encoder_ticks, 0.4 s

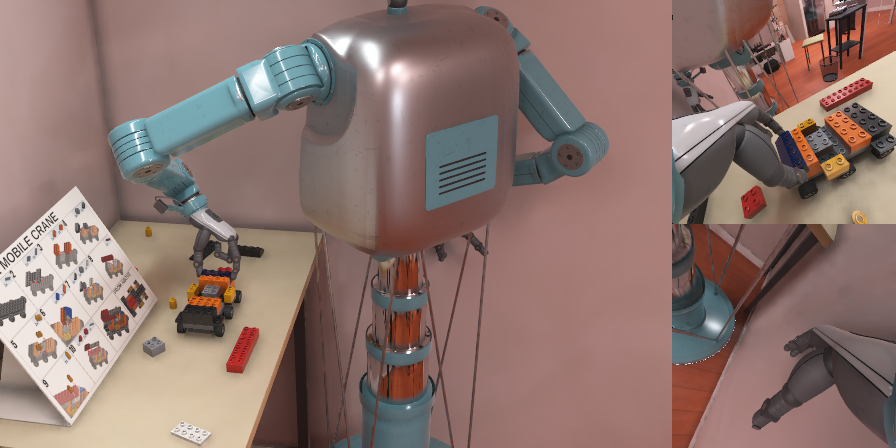R joints -50 14 -4 122 -2 -52 -10, 93 -275 -12, -28 -30 -91, 87 33 -38, 96, tips 15 -12 123, 21 106 124, 4 106 125. L joints 52 56 -91 93 -80 79 82, 237 311 72, -22 23 -95, 70 71 1, 38, tips 16 -10 124, 16 -82 125, 6 -44 63. Torso joints 436. Base. Camera -1194 1030 982, 72 -52 -45, -59 -81 -1
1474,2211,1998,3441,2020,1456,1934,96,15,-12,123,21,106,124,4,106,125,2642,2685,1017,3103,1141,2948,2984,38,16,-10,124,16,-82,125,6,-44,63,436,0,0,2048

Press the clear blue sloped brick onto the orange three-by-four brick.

1474,2211,1998,3441,2021,1456,1934,96,15,-12,123,21,106,124,4,106,125,2638,2687,1018,3102,1142,2946,2971,23,17,-39,119,18,-53,119,6,-44,64,436,0,0,2048
